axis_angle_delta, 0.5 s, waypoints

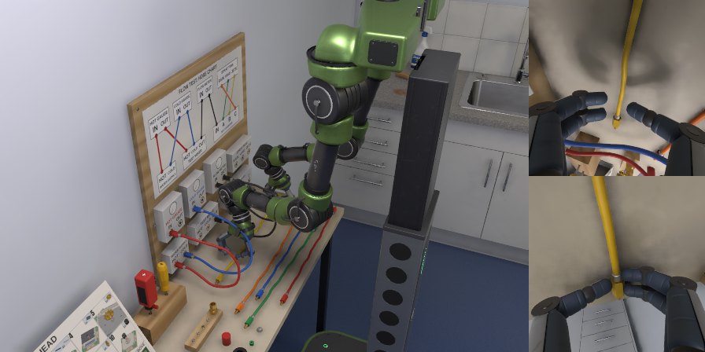R 442 -280 852, 17 -26 -95, 98 2 17, 11, tips 0 -14 128, 12 13 131, -12 15 131. L 432 144 887, 25 26 -93, -97 -1 -26, 24, tips 0 21 130, 12 -20 131, -12 -20 130. Base. Camera -260 1354 2106, 36 -76 -54, -91 -42 -1

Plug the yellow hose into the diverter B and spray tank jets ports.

right position: 0.0 -0.3 1.1; rotation: -0.03 -1.00 0.01 2.0; gripper: 0.0; thumb: 0.0 1.9 -1.3; index: 0.0 -1.5 -1.0; middle: 0.0 -1.7 -1.1
left position: 0.1 -0.1 0.0; gripper: 2.4; thumb: 0.0 0.0 0.0; index: 0.0 0.0 0.1; middle: 0.0 0.0 0.0
base: 0.0 0.0 0.0
